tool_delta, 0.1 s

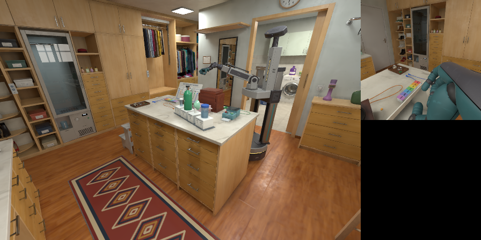R 289 216 2138, -45 73 -50, -85 -19 49, 10, tips 17 27 104, 18 68 105, 6 36 87, -9 31 78, -19 32 71. Base. Camera 1475, -1 39 92, 100 3 0

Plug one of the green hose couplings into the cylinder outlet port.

R499501500500500500501t500500500i500500500m500500500r500500499l501501500 B480551485
